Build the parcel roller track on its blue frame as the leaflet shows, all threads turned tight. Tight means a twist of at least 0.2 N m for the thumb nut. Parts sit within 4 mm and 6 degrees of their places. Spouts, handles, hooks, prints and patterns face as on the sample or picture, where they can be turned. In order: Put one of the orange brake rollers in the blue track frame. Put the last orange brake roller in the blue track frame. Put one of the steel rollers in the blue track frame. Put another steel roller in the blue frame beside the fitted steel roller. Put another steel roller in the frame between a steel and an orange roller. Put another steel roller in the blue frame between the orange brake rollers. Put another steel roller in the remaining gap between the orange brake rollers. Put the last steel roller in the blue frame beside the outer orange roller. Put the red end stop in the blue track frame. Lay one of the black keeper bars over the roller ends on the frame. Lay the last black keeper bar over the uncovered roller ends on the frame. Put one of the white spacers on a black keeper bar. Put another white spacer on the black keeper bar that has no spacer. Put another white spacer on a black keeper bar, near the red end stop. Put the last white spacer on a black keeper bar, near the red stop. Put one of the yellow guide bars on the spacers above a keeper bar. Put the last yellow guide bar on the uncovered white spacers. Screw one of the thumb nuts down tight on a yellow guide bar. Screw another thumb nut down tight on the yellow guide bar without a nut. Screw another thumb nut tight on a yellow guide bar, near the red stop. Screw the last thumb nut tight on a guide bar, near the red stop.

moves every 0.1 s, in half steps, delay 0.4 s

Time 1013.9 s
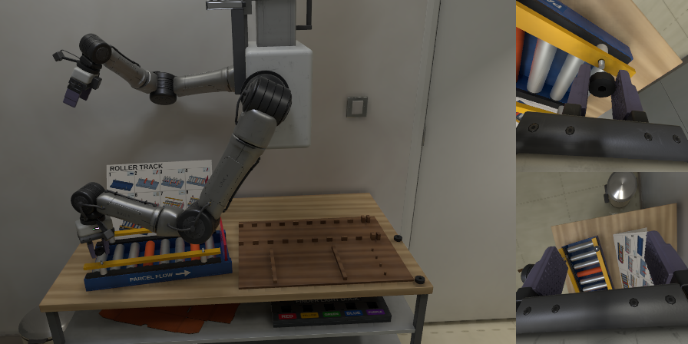C523 R352573583450587498496500600094e410576644 L378675518500600500415500448028e457642503

L502526499
L500520500
L500516500
L500516500
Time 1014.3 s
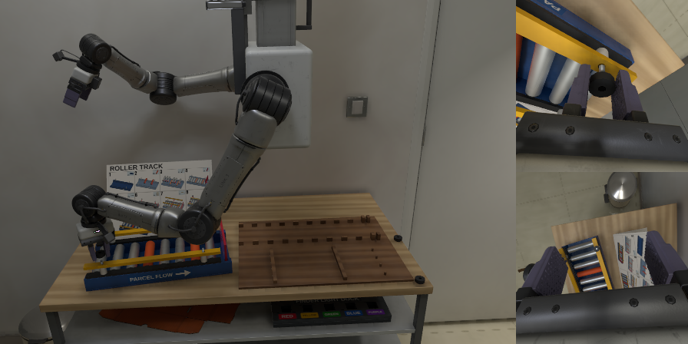C523 R352573583450587498496500600094e410576644 L378678518500600500415500448028e458642503

hold
hold
hold
L501500502500542500500e493494475
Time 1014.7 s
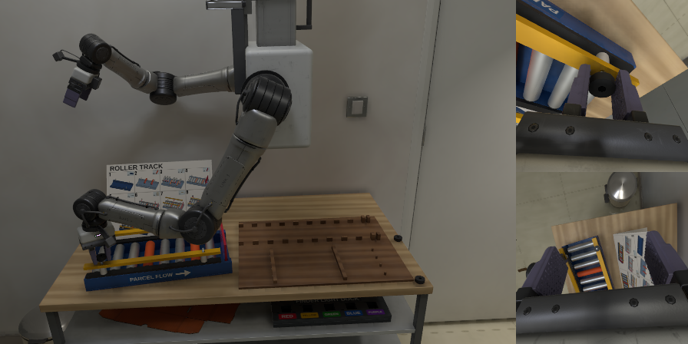C523 R352573583450587498496500600094e410576644 L378680518500600500415500448029e458642503

L501500502500586500500
L501500502500602500500
L502500501499602498500
L502500501500602500500
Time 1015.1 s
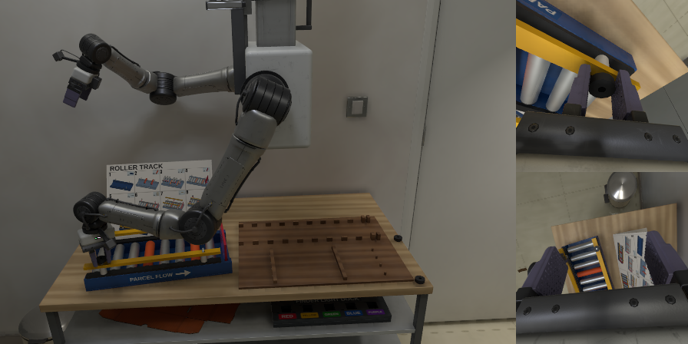C523 R352573583450587498496500600094e410576644 L378682518500600500413500451028e458642503

L502500501500604500500
L502498501500602500500e483478457
L502498501500602500500
L504498501500602500500
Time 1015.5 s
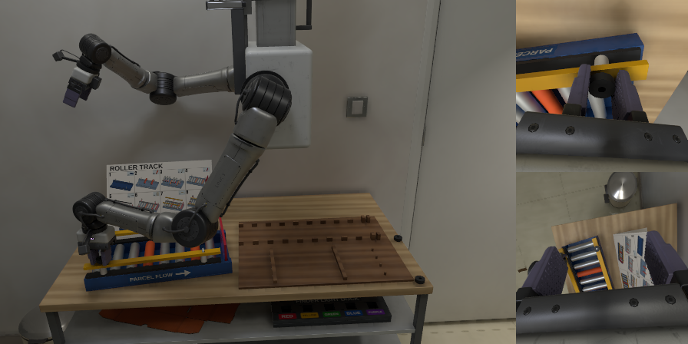C523 R352573583450587498496500600094e410576644 L378682518500600500403500524028e456640494

L504498501500602500500
L504498501500602500500
L504498499500602500500
L504498499500604500500
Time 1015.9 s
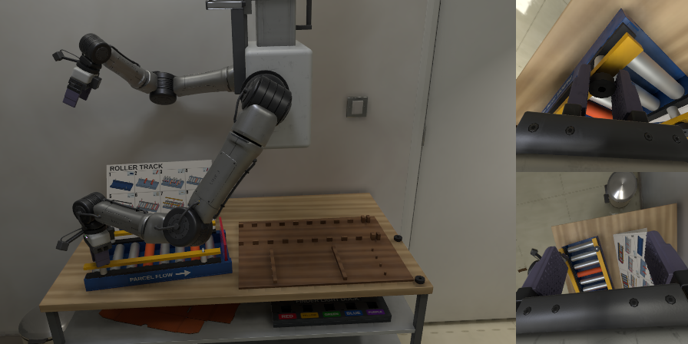C523 R352573583450587498496500600094e410576644 L378682518500600500447500585028e453636485

L504498499498604499500
L504498499498602501500
L504498499500602500500
L503498497500602500500
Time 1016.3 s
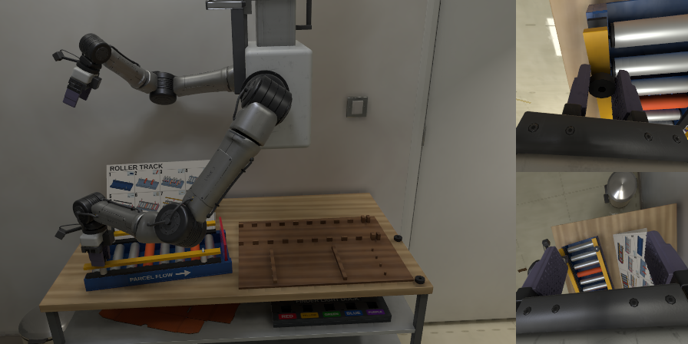C523 R352573583450587498496500600094e410576644 L378683518499600500520500598028e450631479

L503498497498602501500
L501498498498602501500
L501498498498602501500
L501498498498602501500
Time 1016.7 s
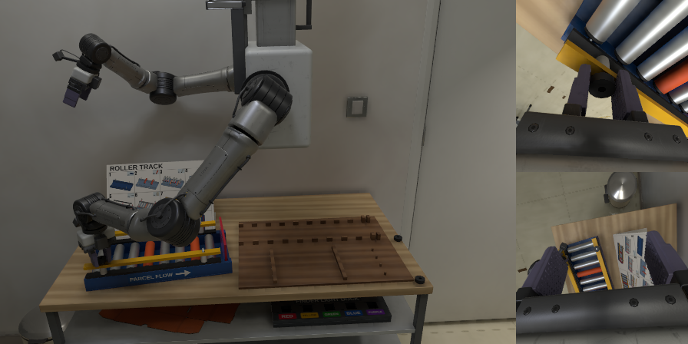C523 R352573583450587498496500600094e410576644 L378683518500600501583500556028e447626474

L501498498498602501500
L501498498498602501500
L499498498500602500500
L499498498500604500500
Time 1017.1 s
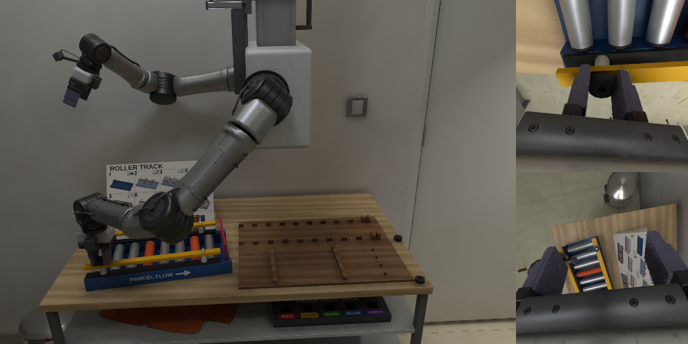C523 R352573583450587498496500600094e410576644 L378683518500600500599500483028e444622471

L499498498500602500500
L500498500500602500500
L500498500501602502500
L500498500501602502500
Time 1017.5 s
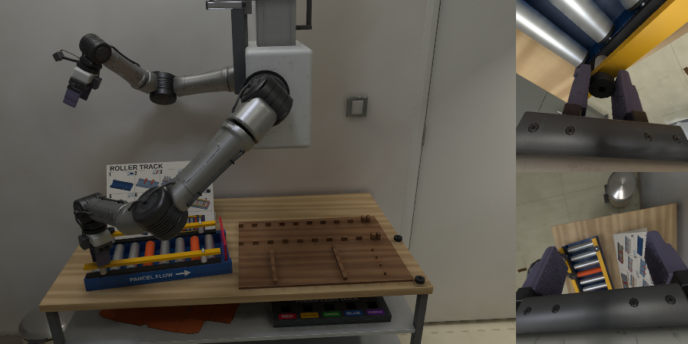C523 R352573583450587498496500600094e410576644 L378683518500600500559500419028e441617469

L500498500500596500510e486476494
L500498500500560500509
L500498500500522500500
hold
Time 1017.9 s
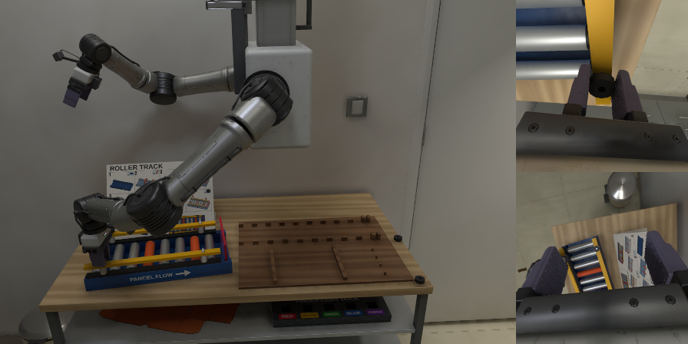C523 R352573583450587498496500600094e410576644 L378683518500600500487500401028e438613468

L500500500500492500500
L500500500500454500500
L500500500500414500500
L501500502500396500500
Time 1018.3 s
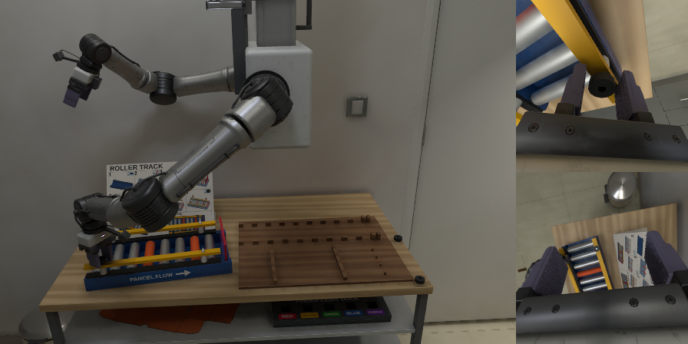C523 R352573583450587498496500600094e410576644 L378682518500600500452500412037e436610467

L500500500500394500500
L500500500500394500500
L500500500498392501500
L500500500500392500500
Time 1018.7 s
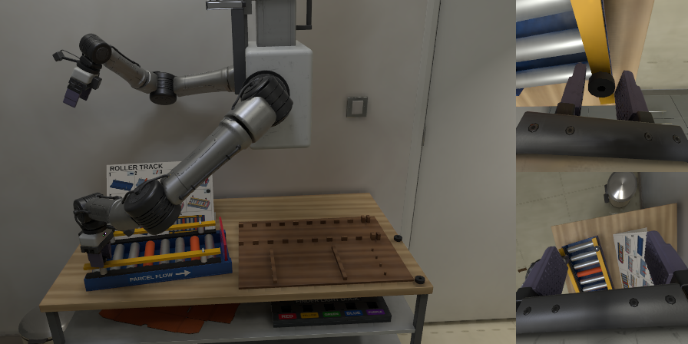C523 R352573583450587498496500600094e410576644 L378682518500600500493500400037e437612467

L502502499500392500500
L500500500500394500500
L501500502500394500500
L500500500500392500500
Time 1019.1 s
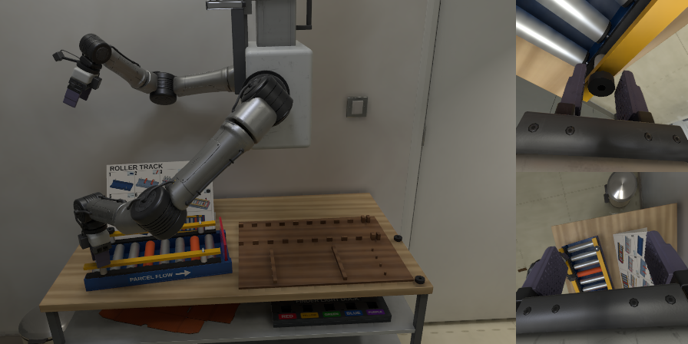C523 R352573583450587498496500600094e410576644 L378682518500600500567500426037e440616469

L500500500500392500500
L500500500500394500500
L500500500500394500500e511518516
L500500500500392500500
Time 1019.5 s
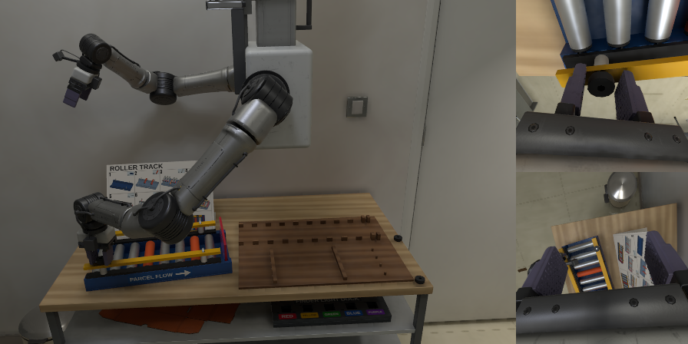C523 R352573583450587498496500600094e410576644 L378682518500600500599500486037e443621471

L500500500500392500500
L501502502499394498500
L500500500500394500500
L500500500500392500500
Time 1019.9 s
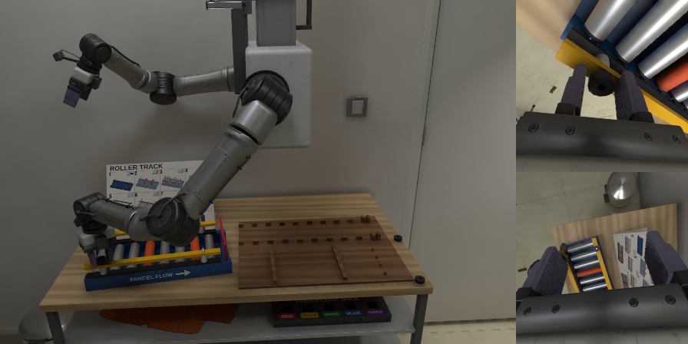C523 R352573583450587498496500600094e410576644 L378682518500600500572500569037e446626474

L500500500500392500500
L500500500500394500500
L500500500500394500500
L500500500500392500500e514518531
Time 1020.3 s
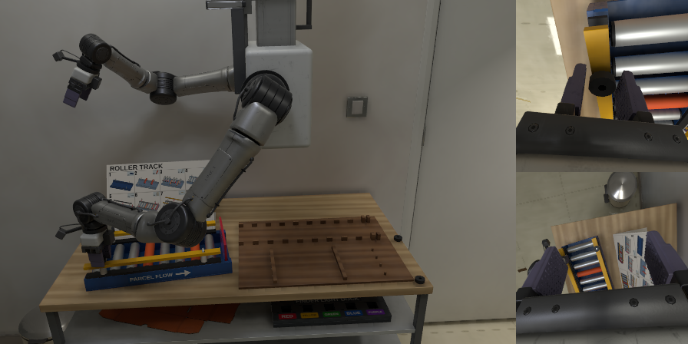C523 R352573583450587498496500600094e410576644 L378682518500600500500500600037e450631479

L500500500500392500500
L500500500498394501500
L501502502499394498500
L501500502500392500500
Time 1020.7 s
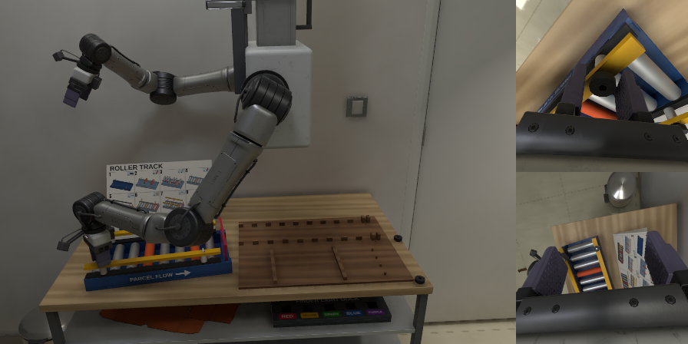C523 R352573583450587498496500600094e410576644 L378682518500600500428500569037e453636486

L500500500498394501486e511514543
L500500500500394500500
L500500500500400500500
L500500500500438500500
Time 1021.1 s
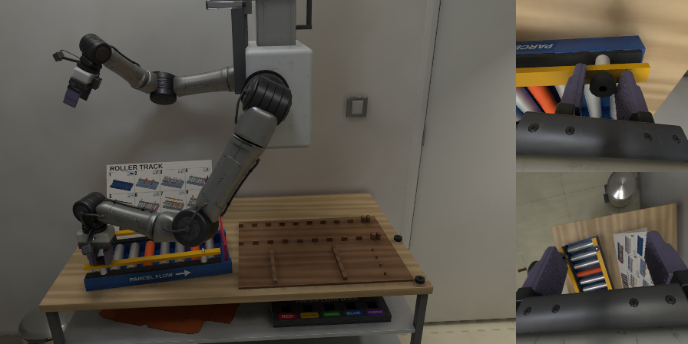C523 R352573583450587498496500600094e410576644 L378682518500600501400500496037e456640495

L500500500498478501500
hold
hold
hold
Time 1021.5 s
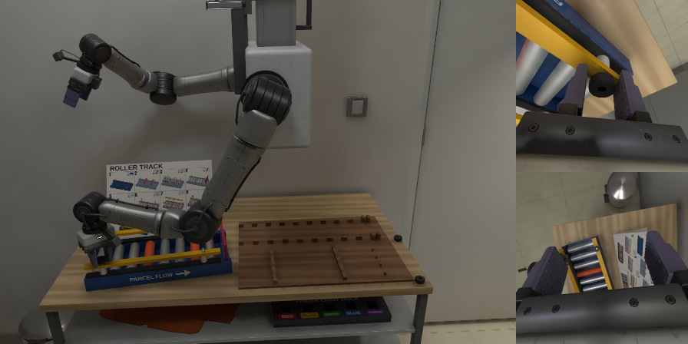C523 R352573583450587498496500600094e410576644 L378682518500600501429501429030e459642505

hold
L500500500500546500500
L500500500500590500500e492492452
L500500500500606500500
L500500500500608500500
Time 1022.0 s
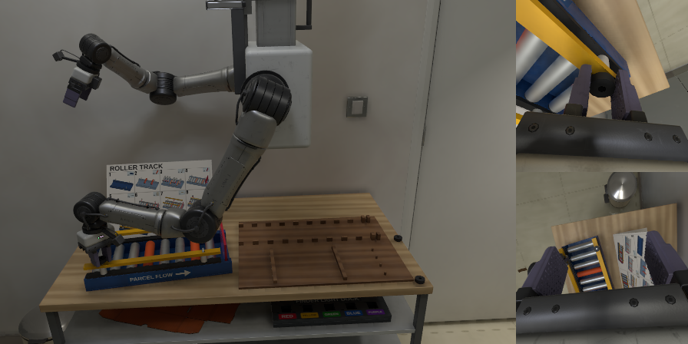C523 R352573583450587498496500600094e410576644 L378682518500600500432500427027e459643506

L502500501500608500500
L502500501500606500500
L502500501500606500500e484480453
L502500501500608500500
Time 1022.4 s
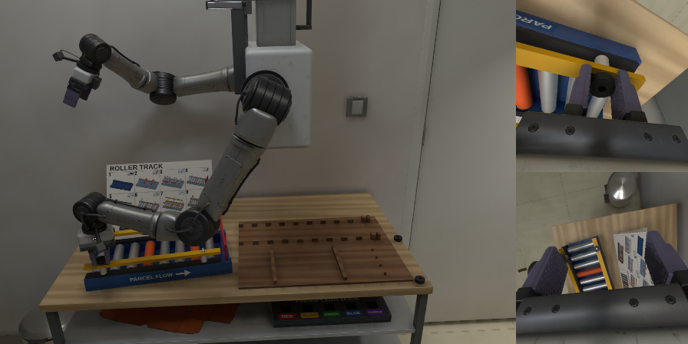C523 R352573583450587498496500600094e410576644 L378682518500600500404500471027e457641499

L502500501500608500500
L502500501500606500500
L502500501500608500500
L502500501500608500500
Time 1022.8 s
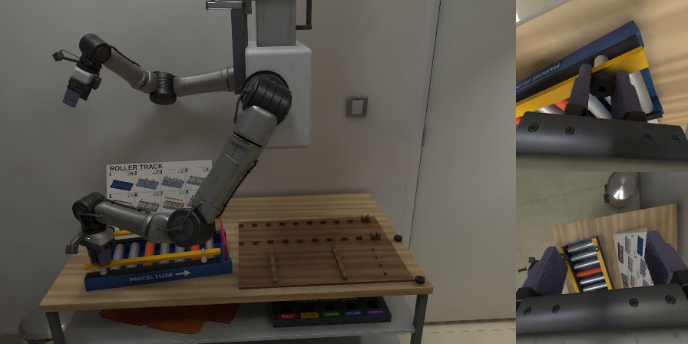C523 R352573583450587498496500600094e410576644 L378683518500600500418500557027e454638489

L502500499500606500500
L504500499500608500500
L504500499500608500500
L504500499500606500500
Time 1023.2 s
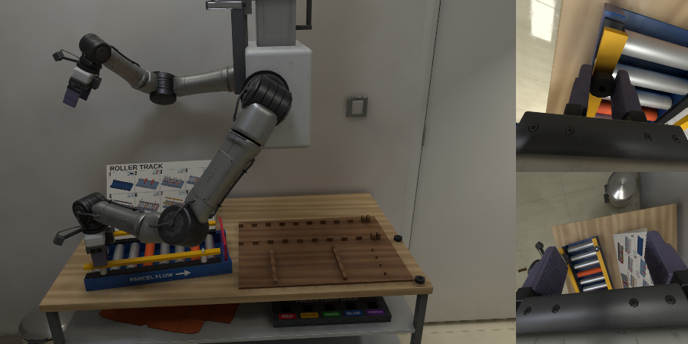C523 R352573583450587498496500600094e410576644 L378683518500600500485500599027e451633482

L502500499500606500500
L502500499500608500500
L502500499500608500500
L502500499500608500500
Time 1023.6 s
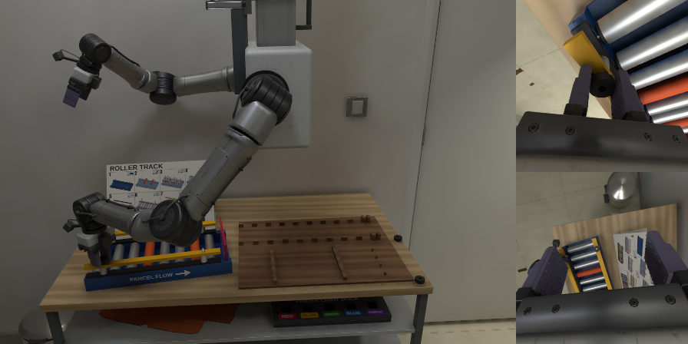C523 R352573583450587498496500600094e410576644 L378683518500600500560500580027e448628476

L501500498500606500500
L501500498500606500500
L501500498500608500500
L501500498500608500500
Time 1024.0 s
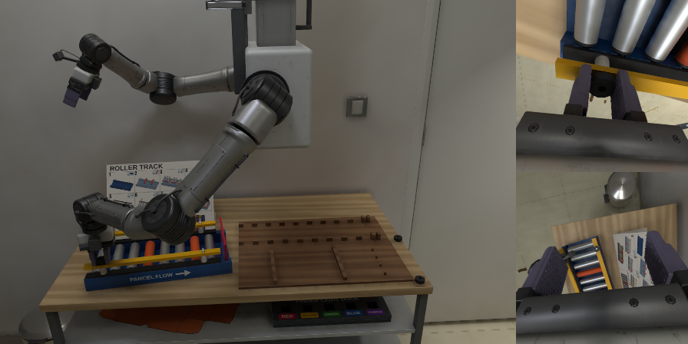C523 R352573583450587498496500600094e410576644 L378683518500600500599500512027e444623472

L501500498500608500500e484474488
L502500499501606502500
L500500500501606502500
L500500500500608500500
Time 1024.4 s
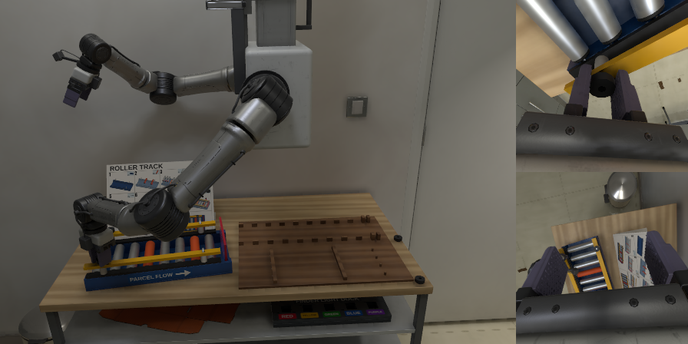C523 R352573583450587498496500600094e410576644 L378683518500600500577500437027e441619470

L500500500500608500500
L500500500500600500510
L500500500500564500500
hold
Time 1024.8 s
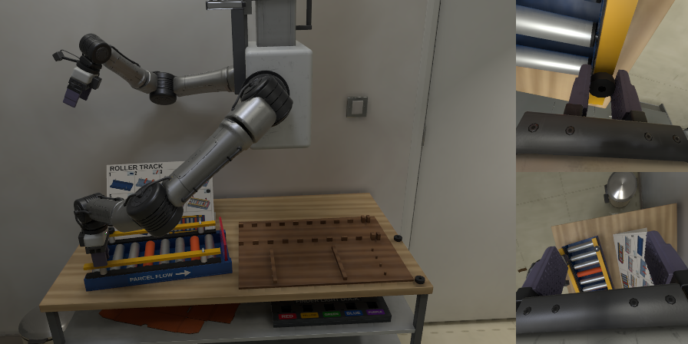C523 R352573583450587498496500600094e410576644 L378683518500600500509500400027e438614468

hold
L500500500
hold
L500500500500492500500
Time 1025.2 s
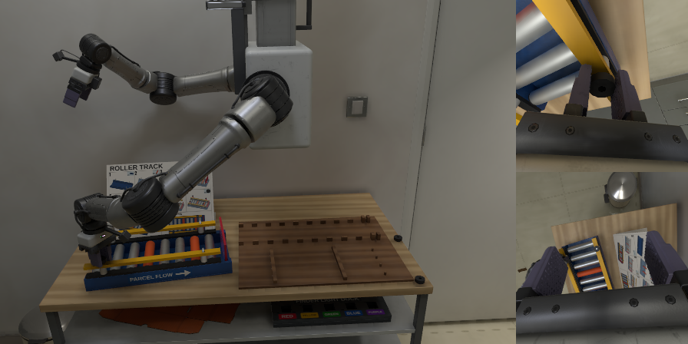C523 R352573583450587498496500600094e410576644 L378683518500600500452500412031e436610467

L500500500500456500500
L500500500500416500500
L501500502500396500500
L500500500500392500500
L500500500500394500500
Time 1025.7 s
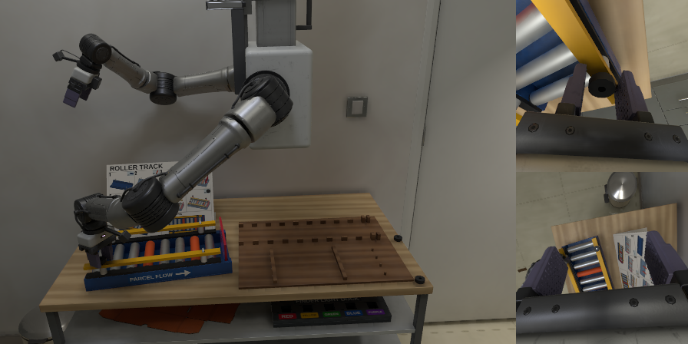C523 R352573583450587498496500600094e410576644 L378683518500600500454500411037e436610467

L500500500500394500500
L500500500500392500500e510514505
L500500500500392500500
L500500500500394500500
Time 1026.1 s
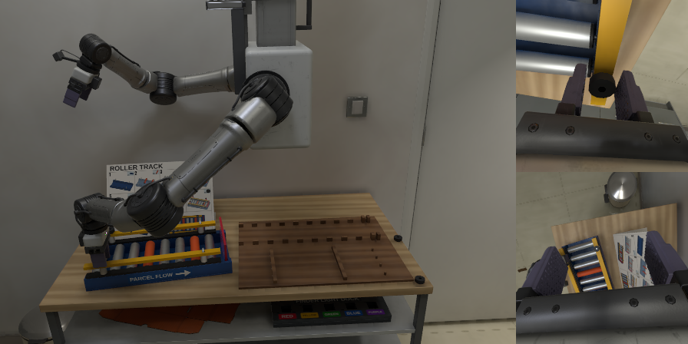C523 R352573583450587498496500600094e410576644 L378683518500600500523500403037e439614468

L501502502500392500500
L500500500500392500500
L499500498500392500500
L500500500500394500500
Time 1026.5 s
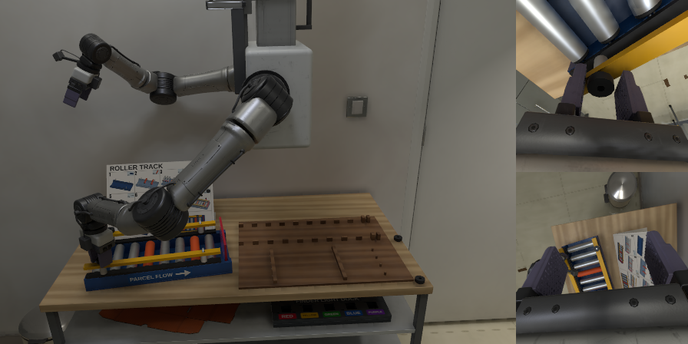C523 R352573583450587498496500600094e410576644 L378683518500600500586500448037e441618469

L501500502500394500500
L500500500500394500500
L500500500499392498500
L500500500499392498500
